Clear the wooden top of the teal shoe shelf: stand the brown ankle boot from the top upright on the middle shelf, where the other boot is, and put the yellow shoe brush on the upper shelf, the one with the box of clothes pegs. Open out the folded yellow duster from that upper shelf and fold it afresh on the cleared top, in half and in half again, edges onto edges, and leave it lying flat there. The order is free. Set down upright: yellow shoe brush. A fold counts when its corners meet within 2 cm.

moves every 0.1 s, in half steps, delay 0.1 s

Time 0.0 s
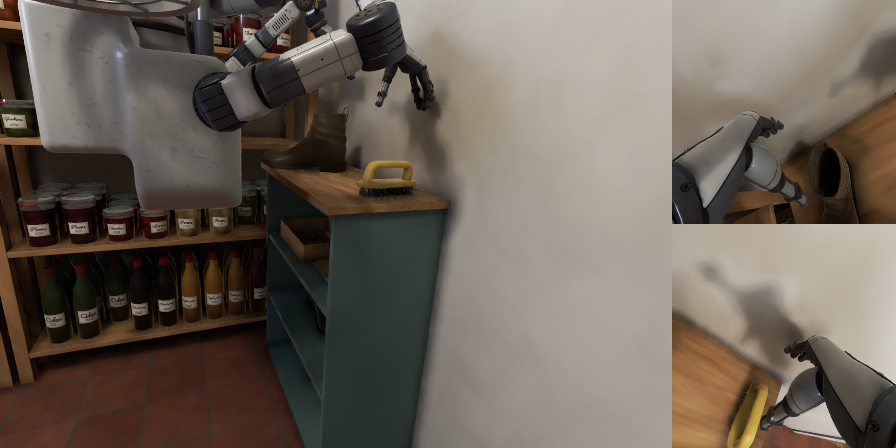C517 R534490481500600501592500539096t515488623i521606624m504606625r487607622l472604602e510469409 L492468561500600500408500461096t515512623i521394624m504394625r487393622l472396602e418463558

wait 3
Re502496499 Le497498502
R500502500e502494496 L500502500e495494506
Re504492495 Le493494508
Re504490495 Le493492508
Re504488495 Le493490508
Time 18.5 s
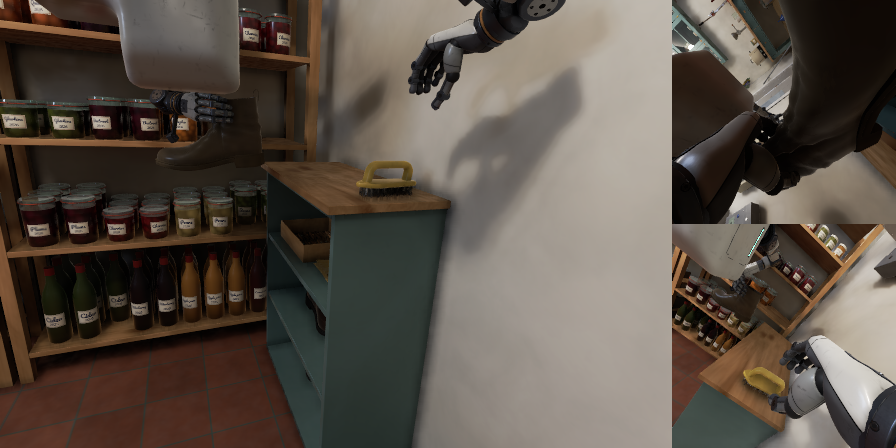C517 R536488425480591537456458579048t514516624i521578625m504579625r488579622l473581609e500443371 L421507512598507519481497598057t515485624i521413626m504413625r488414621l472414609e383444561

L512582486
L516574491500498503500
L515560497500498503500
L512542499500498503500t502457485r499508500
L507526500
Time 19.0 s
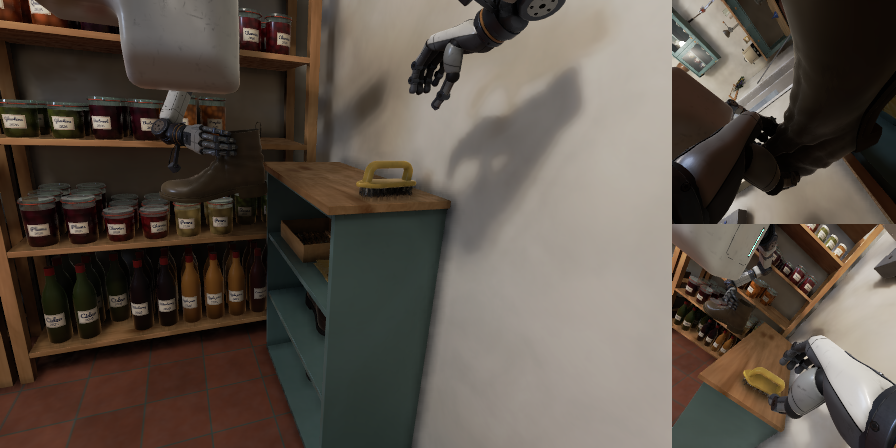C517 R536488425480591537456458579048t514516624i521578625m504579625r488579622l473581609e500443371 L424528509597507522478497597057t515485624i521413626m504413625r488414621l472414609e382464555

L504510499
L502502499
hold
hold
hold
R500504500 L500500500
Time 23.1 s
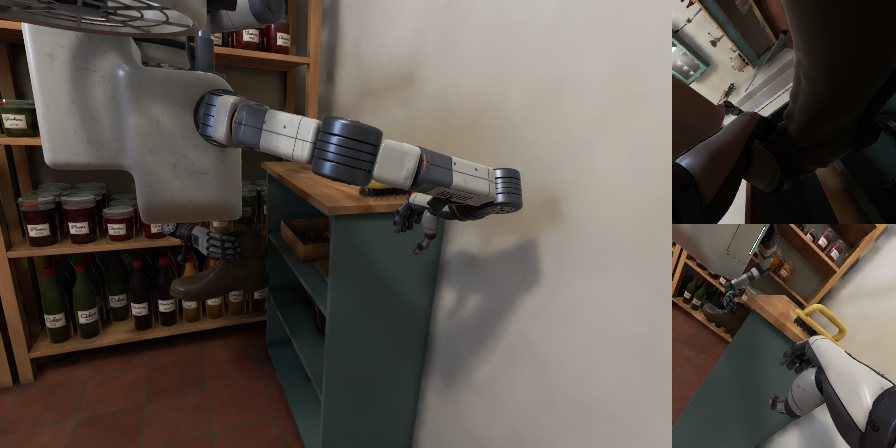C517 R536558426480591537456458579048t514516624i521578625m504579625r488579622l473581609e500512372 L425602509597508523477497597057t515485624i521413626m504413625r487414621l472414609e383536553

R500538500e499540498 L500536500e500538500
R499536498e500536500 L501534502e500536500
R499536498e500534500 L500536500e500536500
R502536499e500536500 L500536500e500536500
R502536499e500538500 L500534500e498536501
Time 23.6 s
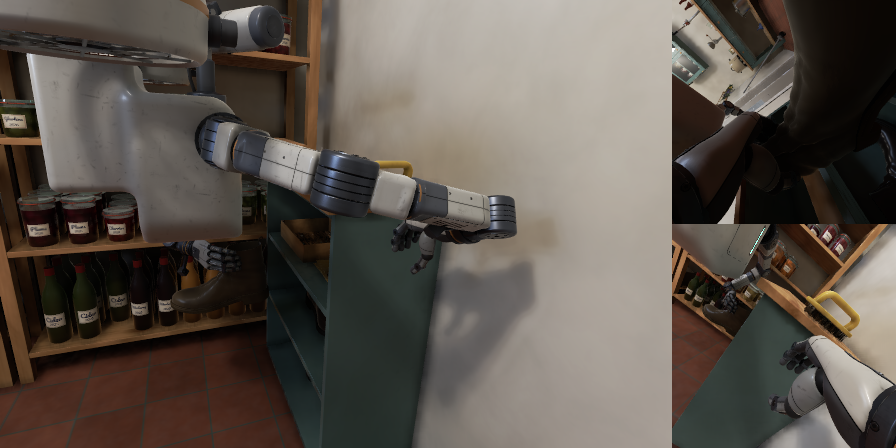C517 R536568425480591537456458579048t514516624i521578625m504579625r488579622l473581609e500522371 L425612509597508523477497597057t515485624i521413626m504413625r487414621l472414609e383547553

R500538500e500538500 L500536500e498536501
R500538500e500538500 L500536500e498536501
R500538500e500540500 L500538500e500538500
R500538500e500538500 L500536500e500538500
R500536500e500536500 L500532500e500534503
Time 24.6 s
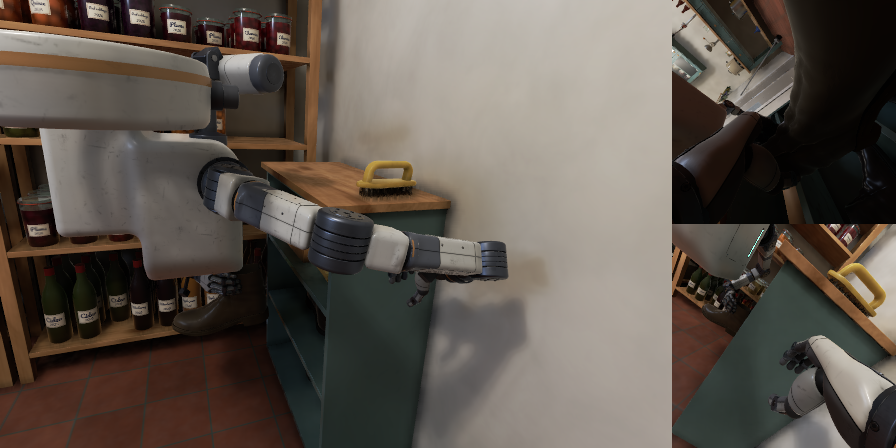C517 R536586425480591537456458579048t514516624i521578625m504579625r488579622l473581609e500542371 L425630509597508523477497597057t515485624i521413626m504413625r487414621l472414609e383565554

L500502500
hold
hold
hold
L506500491498498501500
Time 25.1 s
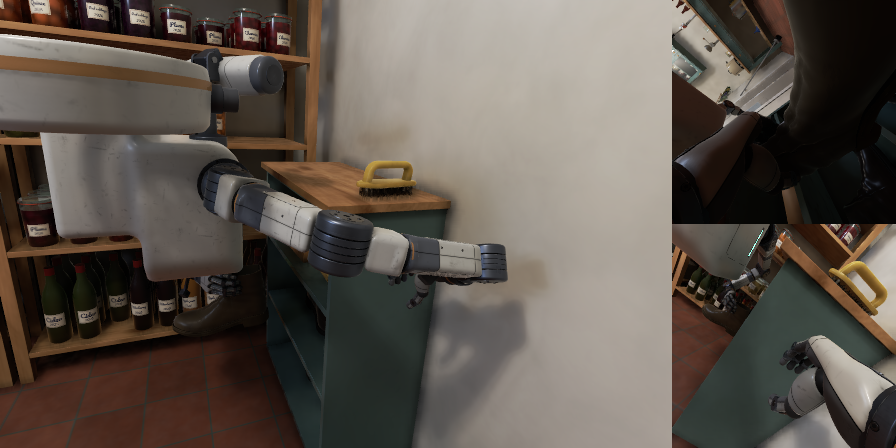C517 R536587425480591537456458579048t514516624i521578625m504579625r488579622l473581609e500542371 L425631509597508523477497597057t515485624i521413626m504413625r487414621l472414609e383566554

L512502479500494503500
L520506463498490504500
L528510447498488504500
L539512435498486507500
L547512429498484507500
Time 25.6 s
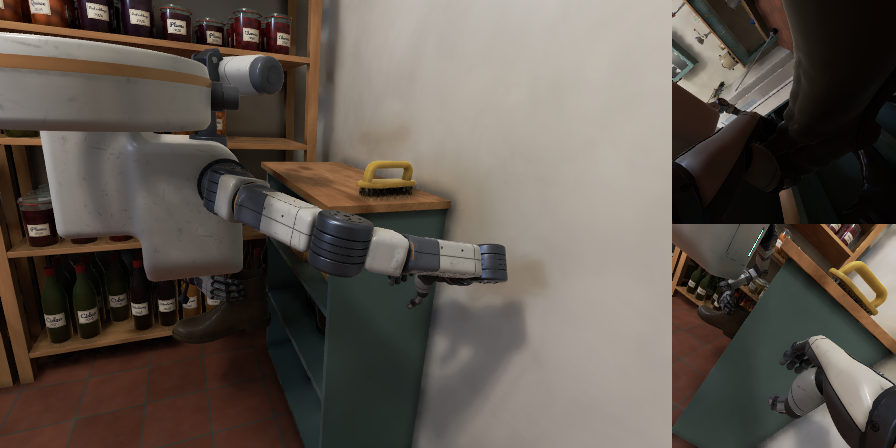C517 R536587425480591537456458579048t514516624i521578625m504579625r488579622l473581609e500542371 L429632502595509529471497596057t515485624i521413626m504413625r487414621l472414609e382571550

L553512430498484504500
L557512432498482504500
L563510437498482504500e512556445
L566510442500484503500e519554444
L561510451498488501500
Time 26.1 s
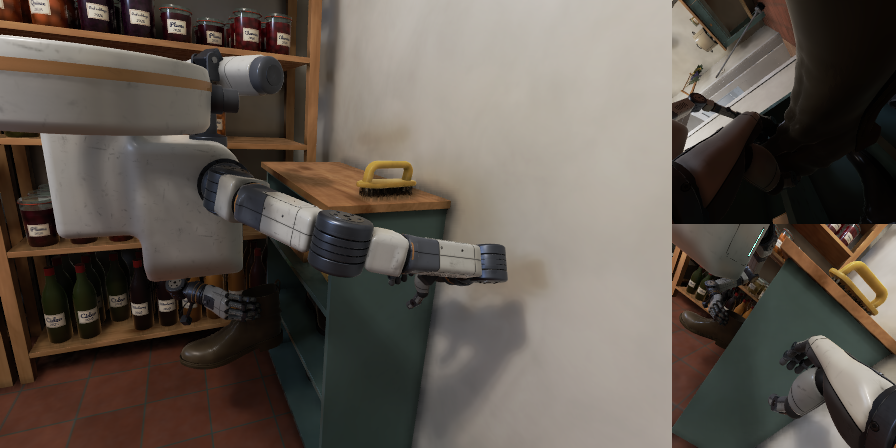C517 R536587425480591537456458579048t514516624i521578625m504579625r488579622l473581609e500543371 L444636484589513545455497589057t516485624i521413626m504413625r487414621l472414609e383585537

L551508458498488501500
L536504468500492503500
L525502480498496501500
L511500492498498501500t501457486i499524498r501508500
L503498498
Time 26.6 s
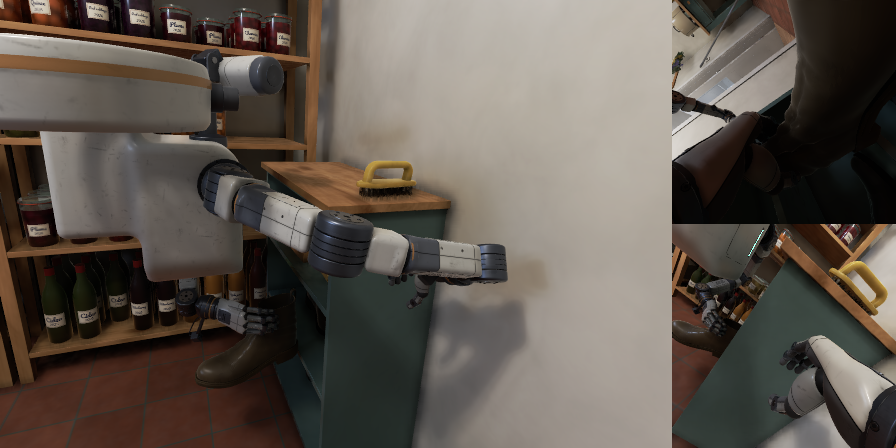C517 R536587425480591537456458579048t514516624i521578625m504579625r488579622l473581609e500543371 L456638474584513553447497585057t516485624i521413626m504413625r487415621l472414609e386594525

hold
hold
L507498500
L516498498500498503500
L529498499
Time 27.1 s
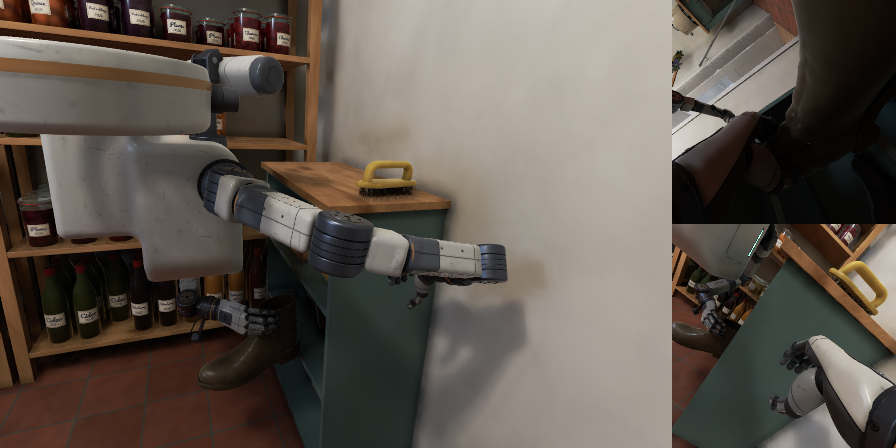C517 R536587425480591537456458579048t514516624i521578625m504579625r488579622l473581609e500543371 L457638474584513553447497585057t516485624i521413626m504413625r488414621l472414609e387594524

L539498499502496503500
L552498500502494503500
L556498499501494504500
L558498502501496504500e529514489
L560498504501496502500e533514491
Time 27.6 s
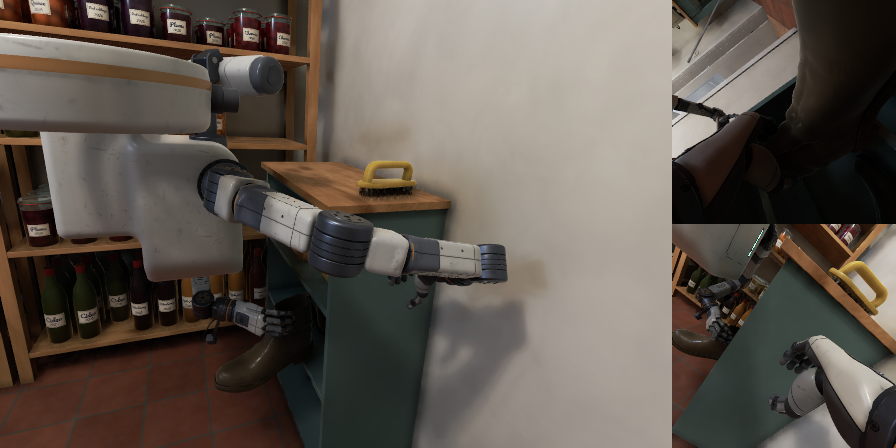C517 R536587425480591537456458579048t514516624i521578625m504579625r488579622l473581609e500543371 L468638474581514557443494582057t516485624i521413626m504413625r488415621l472414609e390597521

L561498505501496502500
L558498508500496503500
L558498512498496501500
L554500513498496501500
L554498513498496501500
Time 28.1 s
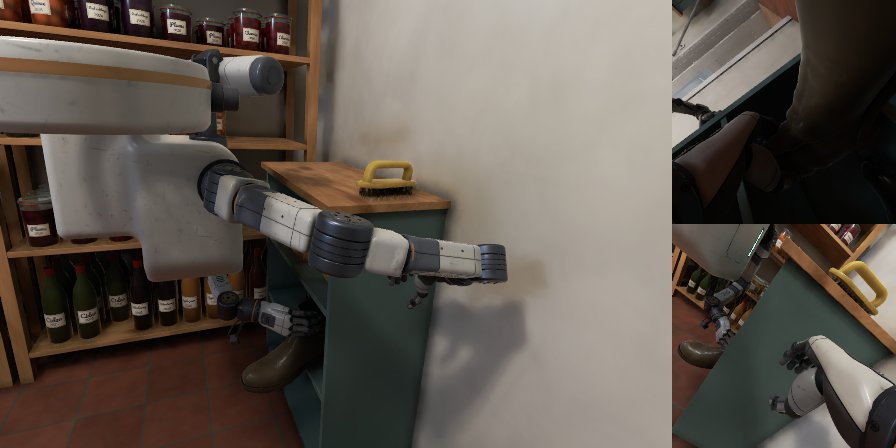C517 R536587425480591537456458579048t514516624i521578625m504579625r488579622l473581609e500543371 L484638476578514561440493579057t516485624i521413626m504413626r488415621l472414609e399601518

L549498513498496501500t499457486m501515497
L549500516498496501500
L549500516498496501500e533504498
L549498516500496500500
L546500516500496500500
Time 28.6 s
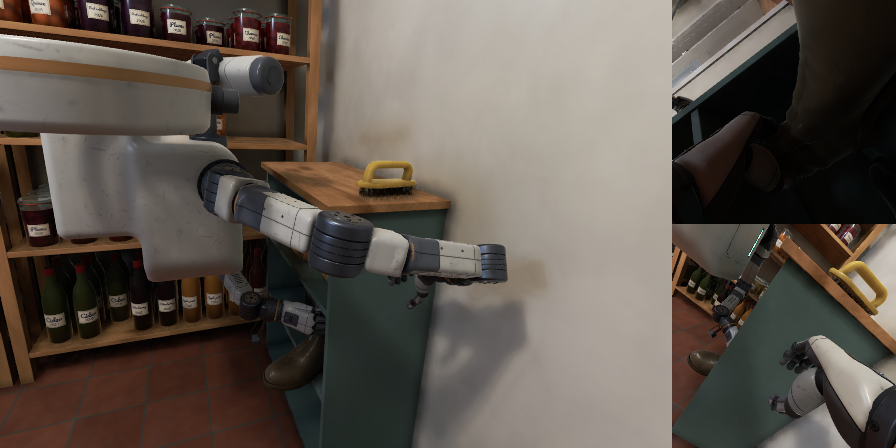C517 R536587425480591537456458579048t514516624i521578625m504579625r488579622l473581609e500543371 L499638480576514564436493577057t516485624i521413626m505413625r488414621l472414609e407602516

L545500517498494501500
L543498518498492501500
L540500518498492501500
L536500518500490500500
L534500520500490500500
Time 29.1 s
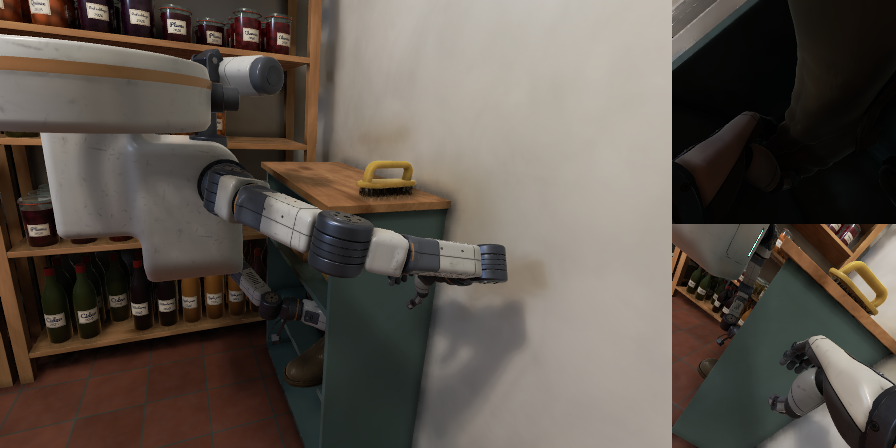C517 R536587425480591537456458579048t514516624i521578625m504579625r488579622l473581609e500543371 L510639485572514568432493573057t516485624i521413626m505413625r488414621l472414609e414603513

L533500521498490501500
L530500520498490501500
L526498518500490500500
L524500520500490500500
L520502517500490500500
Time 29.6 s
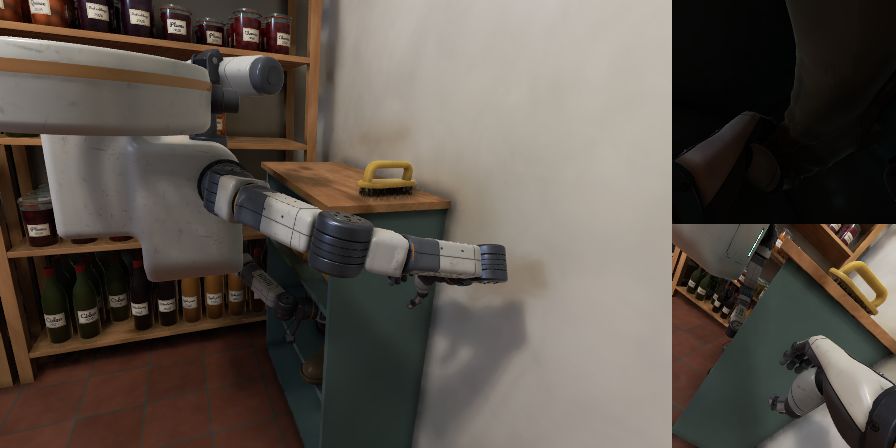C517 R536587425480591537456458579048t514516624i521578625m504579625r488579622l473581609e500543371 L519639491565514575425493566057t516485624i521413626m505413625r488414622l472414609e421603510

L517502517500490500500
L512504513500492500500
L507504510500494500500
L506504505
L504506505
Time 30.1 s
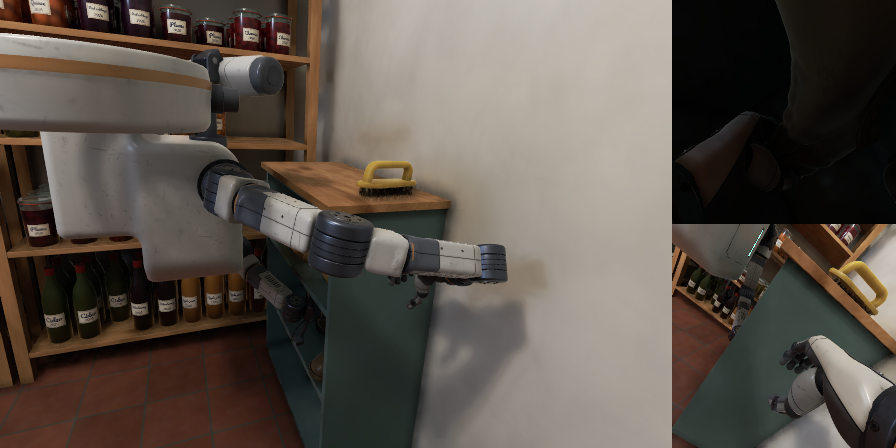C517 R536587425480591537456458579048t514516624i521578625m504579625r488579622l473581609e500543371 L522640495559514580420493560057t515485624i521413626m505413625r488414622l472414609e425603507

hold
hold
L498506501t502467491i500517498m500512498r500506500
Lt500488499i500506500m500504500r500502500
Lt500501500i500499500m500499500r500499500l500499500
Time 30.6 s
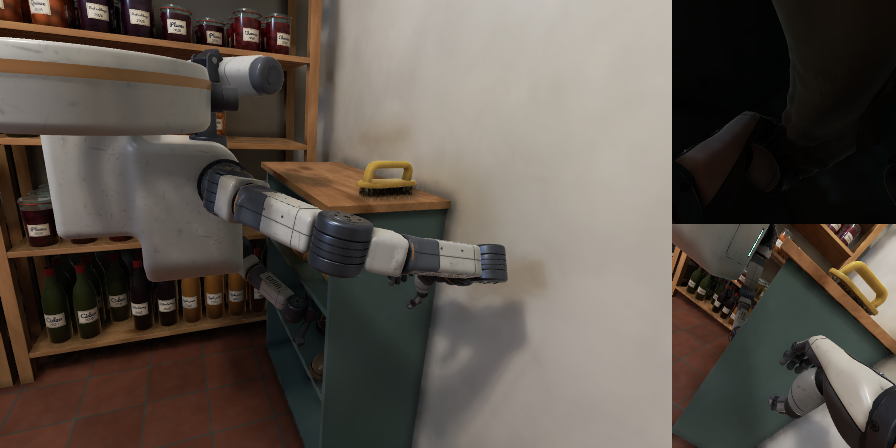C517 R536587425480591537456458579048t514516624i521578625m504579625r488579622l473581609e500543371 L523641495559514580420493560058t513486624i521413626m504413625r487414622l472414609e425603507

Lt500502500i500496501m501496500r500497500l500497500
Lt501503500i500494501m501495500r500494500
Lt502515499i500486499m500487500r500487500l501493498
L500502500500500500500t503515499i500491499m500492500r500492500l500494498
Lt503512499i500498499m499498500r500499500l500495498
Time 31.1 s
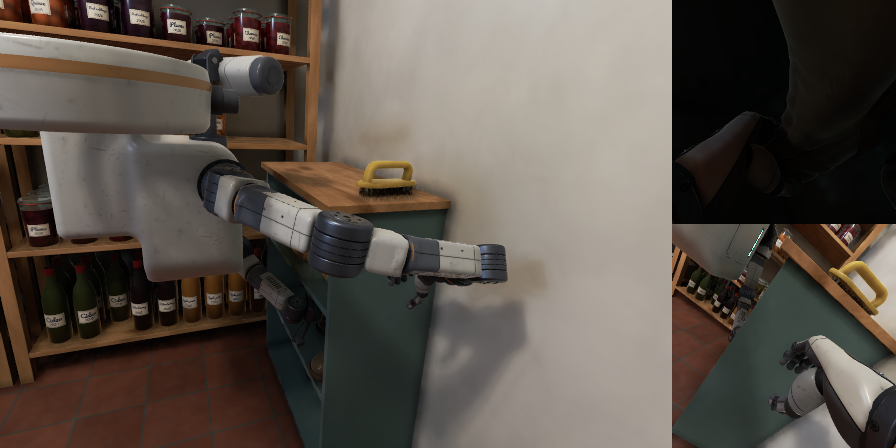C517 R536587425480591537456458579048t514516624i521578625m504579625r488579622l473581609e500543371 L523641495558514580420493560081t514499624i520402626m505403626r487404622l472409609e425603507

Li501506500m500505500
Lt500497501i501506500
Lt499494501
Lt499494501i500501500
Lt499495501
hold
